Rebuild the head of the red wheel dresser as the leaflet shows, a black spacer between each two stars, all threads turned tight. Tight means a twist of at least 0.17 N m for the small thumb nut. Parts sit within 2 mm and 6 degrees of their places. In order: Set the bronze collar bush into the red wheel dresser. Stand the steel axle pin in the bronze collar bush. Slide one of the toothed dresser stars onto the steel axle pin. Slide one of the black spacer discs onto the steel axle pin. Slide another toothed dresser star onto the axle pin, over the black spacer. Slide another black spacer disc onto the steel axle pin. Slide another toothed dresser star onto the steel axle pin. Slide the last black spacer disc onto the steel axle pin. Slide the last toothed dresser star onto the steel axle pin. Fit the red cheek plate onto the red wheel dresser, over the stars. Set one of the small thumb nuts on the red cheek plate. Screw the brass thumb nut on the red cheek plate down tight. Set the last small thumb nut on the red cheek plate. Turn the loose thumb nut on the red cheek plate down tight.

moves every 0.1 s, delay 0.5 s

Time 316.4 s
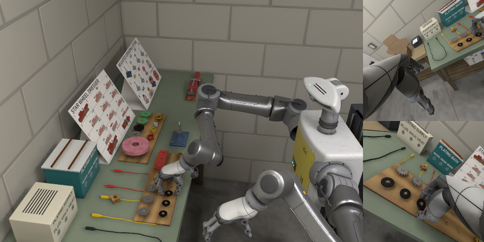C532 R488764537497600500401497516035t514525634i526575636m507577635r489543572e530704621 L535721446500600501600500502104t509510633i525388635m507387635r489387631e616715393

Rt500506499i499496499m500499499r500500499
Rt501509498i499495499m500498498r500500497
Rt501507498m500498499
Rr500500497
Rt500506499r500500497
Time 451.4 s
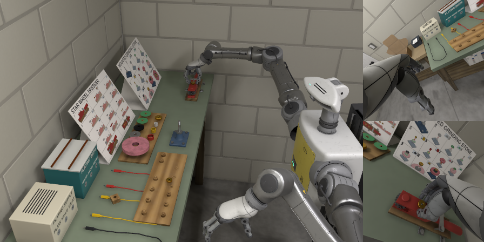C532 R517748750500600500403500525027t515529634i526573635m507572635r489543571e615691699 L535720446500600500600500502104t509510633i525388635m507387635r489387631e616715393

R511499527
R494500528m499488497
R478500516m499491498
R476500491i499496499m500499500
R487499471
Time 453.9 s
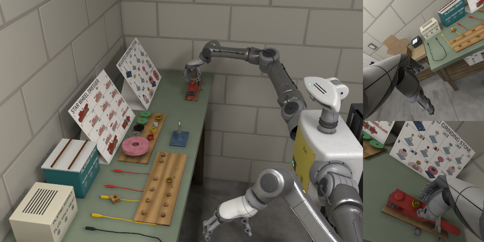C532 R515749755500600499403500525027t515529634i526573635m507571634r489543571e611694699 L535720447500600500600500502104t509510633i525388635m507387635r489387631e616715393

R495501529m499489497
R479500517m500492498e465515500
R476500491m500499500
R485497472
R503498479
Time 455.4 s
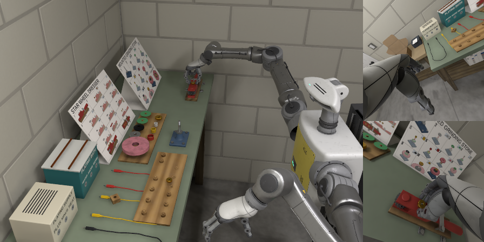C532 R517749751500600500403500525027t515530634i526572635m507572635r489543571e615691699 L535720446500600500600500502104t509510633i525388635m507387635r489387631e616715393

hold
Rt501504500i500495500m500495500
Rt500503500i500495500m500495500
R501498499t500499500i500499500m500499500
Rt501513496i499493498m500494497r500500499
Rt503528489i498487494m499487493r500500497
R501499499500501500500t504537483i497482492m499482491
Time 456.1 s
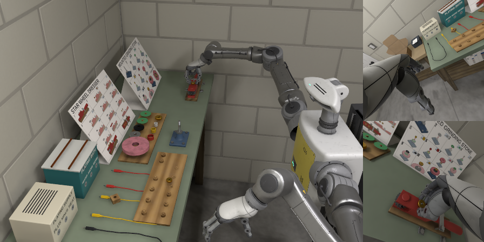C532 R517749751500600500403500525020t516532634i526569635m507568635r489543571e615691699 L535720446500600500600500502104t509510633i525388635m507387635r489387631e616715393

R501498499500508500500t504535484r500500497
R501498499500515500500t504535484i497482493r500500497
R501498499501519501500t504535484r500500497
R501498499501519501500t504535484r500500497
R500498499500519500500t504535484r500501497
R500498499500520500500t504535484r500501497
R500498499500520500500t504535484r500501497
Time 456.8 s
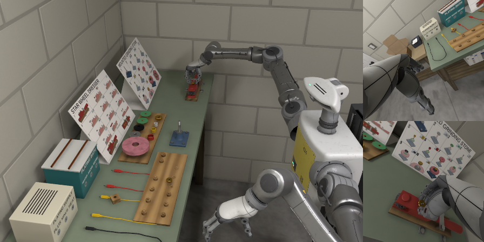C532 R517749751500600500404500530014t516535633i526566635m507565635r489544568e616691699 L535720446500600500600500502104t509510633i525388635m507387635r489387631e616715393

R501498499500519500500t504535484r500501498
R501498499500519500500t504535484
R500498499500520500500t504535484r500502499
R500498499500520500500t504535484
R500498499500519500500t504536484
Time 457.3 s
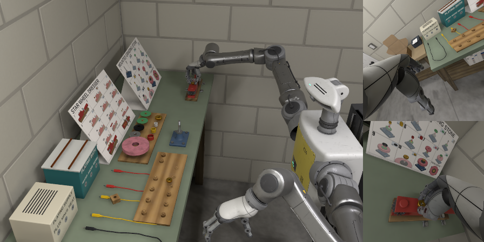C532 R517749751500600500421500561014t516535633i527565634m507565634r489544563e618690699 L535720446500600500600500502104t509510633i525388635m507387635r489387631e616715393

R500498499501512500500t504536484i495484494
Rt504536483i495483493m499486493
R500498499t504536483
Rt504536483
R501499499t504536483
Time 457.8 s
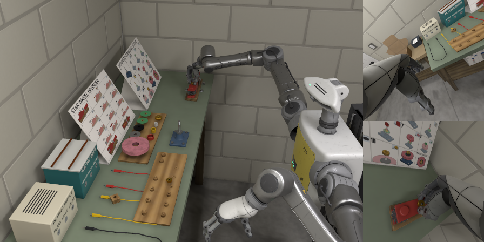C532 R517749751500600499447500585014t516535633i527564634m507565635r489547560e616692699 L535720446500600500600500502104t509510633i525388635m507387635r489387631e616715393

Rt504536483
Rt504535483
Rt504535483
R501499499500500500500t504535483
Rt504535484i495481493
Rt504535484
Rt504535484i495481492
Rt504534485i496481492m499487493
Rt502517494i498491497m499494497
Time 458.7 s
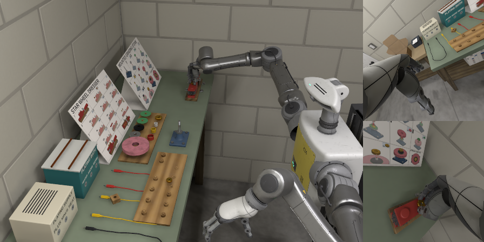C532 R518749751500600501456499590013t516535633i527566635m507563634r489547560e615692699 L535720446500600500600500502104t509510633i525388635m507387635r489387631e616715393

Rt500500499i500500501m500500501
Rt500499500i499501500m500501500
Ri499501500
Rt500500501m500501499
Rt500499500i500501500m500501500
Rt499496499i500505499m501506500r500499501
Rt499494500i499507500m501509501r500498505
Rt499496501i499505500m500509501r500499506
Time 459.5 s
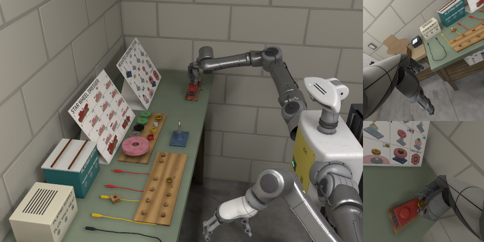C532 R518749751500600501456499590018t516533633i527568636m507565635r489547560e615692699 L535720446500600500600500502104t509510633i525388635m507387635r489387631e616715393

Ri499501500m500504501r500499506
Rr500499506
Rm500499500
Rr500499503
hold
hold
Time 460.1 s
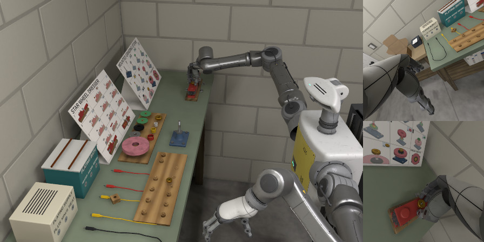C532 R518749750500600500456500590031t515527634i526575636m507574635r489545565e615692699 L535720446500600500600500502104t509510633i525388635m507387635r489387631e616715393

R500498499
R498497499
R498497499499487500500
R500498499499467500500
R502498500500456501500
R503498500500455501500
R502498500500455501500
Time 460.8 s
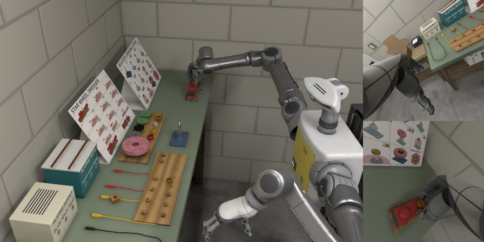C532 R517749750500600500456500590030t515527634i526574635m507574635r489544571e615692699 L535720446500600500600500502104t509510633i525388635m507387635r489387631e616715393

R500498501500456501500
R500498500500459501500
R500498499500473501500
hold
hold
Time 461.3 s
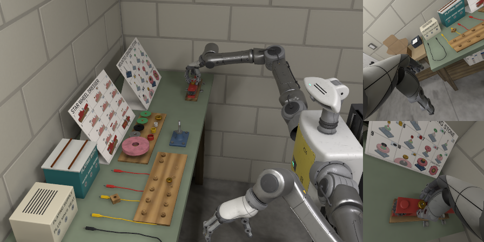C532 R517749750501600500415501553030t515527634i526574635m507574635r489544571e618690699 L535720446500600500600500502104t509510633i525388635m507387635r489387631e616715393

Rt500503500i500499500m500498500
Rt501506500i500496500m500495500
R501499499i500496500m500495500
Rt501505500i500496500m500495500
Rt500500499i500496500m500495500
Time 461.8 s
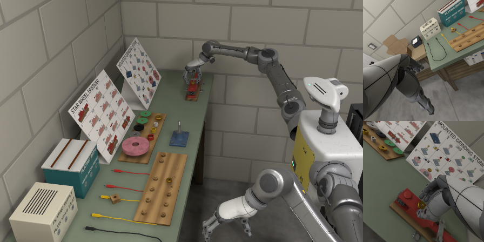C532 R516749750499600500400499499030t515527634i526574635m507574635r489544571e610694699 L535720446500600500600500502104t509510633i525388635m507387635r489387631e616715393

Ri500496500m500495500
Ri500495500m500495500
Ri500495500m500500499
Ri500495500
Ri499500500m500498499
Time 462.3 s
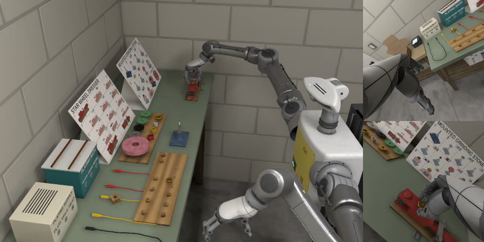C532 R517748750500600500400500499022t515531635i526570635m507569635r489544571e610694699 L535720446500600500600500502104t509510633i525388635m507387635r489387631e616715393

Rt501515496i498494497m499491497r500500499
Rt503527491i497488495m499486495r500500497
R502499499500501500500t503528491i498487495m499486494
R502498500500508500500t503529490i498486495m499486494r500500497
R501498500500515500500t503531487i498484493m499484492r500500497
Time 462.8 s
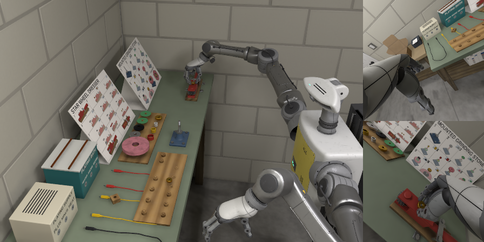C532 R516748750500600500400500499019t515529634i526564636m507566635r489544571e610694699 L535720446500600500600500502104t509510633i525388635m507387635r489387631e616715393

R501498499500518500500t504535485i497482493m499482491r500500497
R501499498500519500500t504536484i495481492r500500497
R501498498500519500500t503535484r500501497
R500498499500519500500t503534484r500501497
R501499500500519500500t503534485r500501497
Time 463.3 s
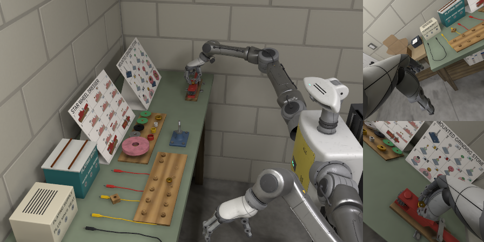C532 R517748750500600500400500504015t516532634i526563635m506564635r489544568e611694699 L535720446500600500600500502104t509510633i525388635m507387635r489387631e616715393

R501499500500519501500t503535485
R501498499501519501500t503535484r500501498
R501498499501518500500t503535484r499502499
R501499499500512500500t502535485
Rt502535484
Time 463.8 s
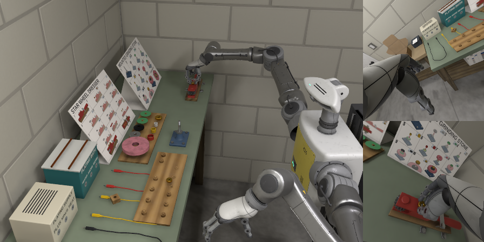C532 R517748750500600500407500537014t516533634i525563635m504563635r489544563e617691699 L535721446500600500600499502104t509510633i525388635m507387635r489387631e616715393

Rt502535484
Rt502535485
Rt501535485
Rt501535485
Rt501535485
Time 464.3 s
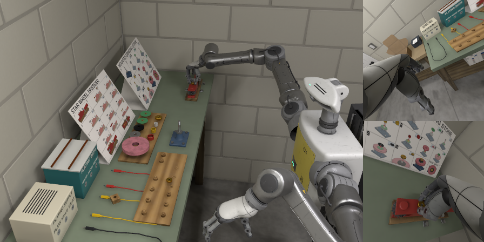C532 R517748750499600500422500563014t516533634i525563635m504562635r489547560e618690699 L535720446500600500600500502104t509510633i525388635m507387635r489387631e616715394

Rt501535485
Rt501535485m502483491
Rt500535485
R501499498t500535485
Rt500535485i497479491m497484492
R501498498t500535484
Rt500535484
Rt500535484
R500498498t500535485
R501498499t500535484
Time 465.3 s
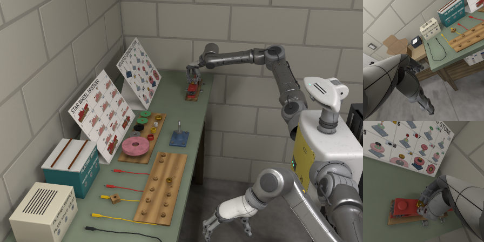C532 R517748751499600500423500564015t516533634i525565636m510562635r488547560e618690699 L535720447500600500600500502104t509510633i525388635m507387635r489387631e616715394

Rt500535484
Rt500535484
Rt500535485
R501498499t500535485
Rt500535485
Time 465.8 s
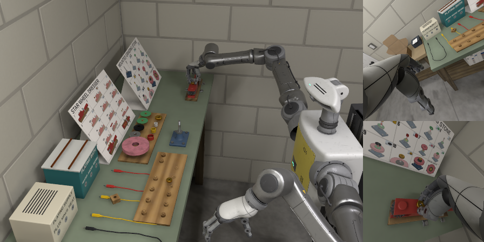C532 R517748751499600500423500564014t516533634i525565636m508561634r488547560e618690699 L535720446500600500600500502104t509510633i525388635m507387635r489387631e616715393

Rt500535485
Rt500535485
Rt499528489i497483493m498489494
Rt499511497i499493498m499496498
Rt500499500i500501500m501500500
Rm501501500
Ri500501500m501501500
Rt500500499m500501500
Rt500498500i500502500m500503500
Rt499495500i500507499m500509500r500499503
R501499499t499494500i500508499m500512500r500499505
Rt500497500i500505499m499509500r500499506
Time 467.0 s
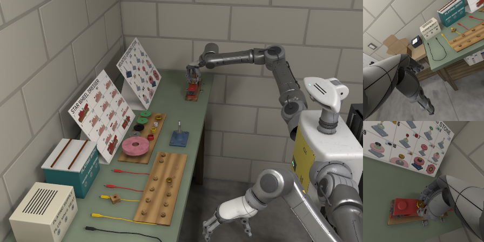C532 R517748751499600500423500564018t515531634i526567636m508563635r488547560e618690699 L535720446500600500600500502104t509510633i525388635m507387635r489387631e616715393

Rt500501500i500501500m499503500r500499506
Rr501499505
Rm500499501r501498504
hold
Rr500499502
hold
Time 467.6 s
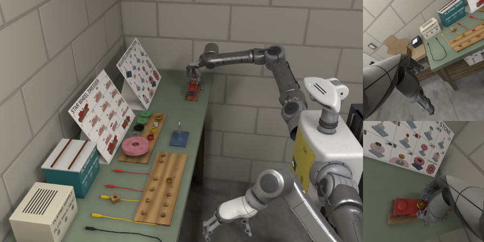C532 R517748751499600500423500564033t514525634i526574635m507575635r489546566e618690699 L535720446500600500600500502104t509510633i525388635m507387635r489387631e616715393

R500499496
R500500492500498500500
R500500494500487500500
R501499498500473500500
R501499500500466500500
R501498500500465500500
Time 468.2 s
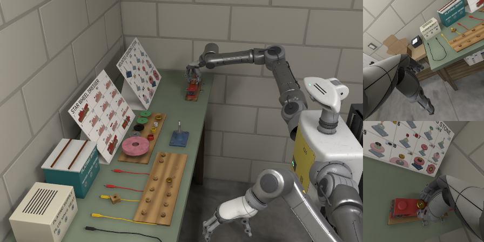C532 R517748751499600500423500564030t515527634i526573635m507574636r489543571e618690699 L535720446500600500600500502104t509510633i525388635m507387635r489387631e616715393

R500498499499465500500
R500498499499466500500
R500499498499477500500
hold
R502498499500499500500
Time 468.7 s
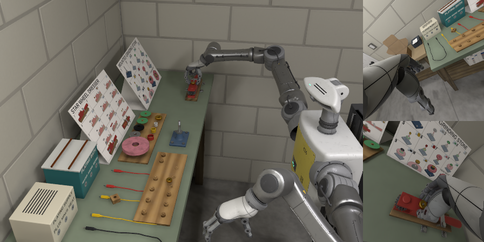C532 R517749750500600500404500529030t515527634i526573635m507574636r489543572e617691699 L535720446500600500600500502104t509510633i525388635m507387635r489387631e616715393

Rm500498499
R501498499500500500500t500503501i500496501m500494500
R501499499
Rt501504500i500495500m500495500
Rt501505500i500494500m500494500
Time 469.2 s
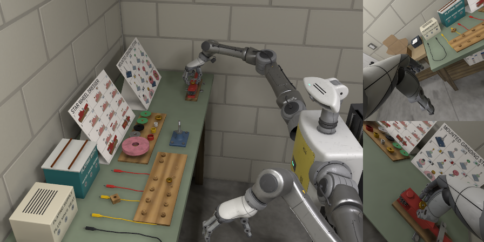C532 R517749749500600500401500490030t515527634i526573635m507574636r489543572e608696699 L535720446500600500600500502104t509510633i525388635m507387635r489387631e616715393

Rt501505500i500493500m500499500
Rt500500499i500494500
Rt500499499i500493499
Ri500493499
Rt501514497i499494498m500493497r500500499
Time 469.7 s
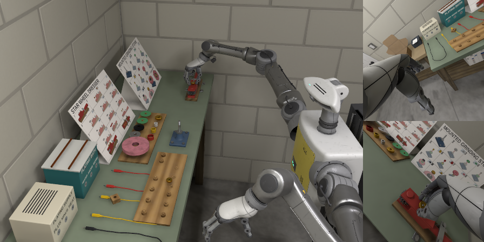C532 R517749749500600500401500490021t515531634i526568636m507568636r489543572e608696699 L535720446500600500600500502104t509510633i525388635m507387635r489387631e616715393

Rt503526492i497489495m499487494r500500497
Rt503526492
R501498499500501500500t503528490i497488494m499486493r500500497
R501498500500507500500t503530488i497486494m500484493r500500497
R501498500500515501500t503534486i497485494m500482492r500500497
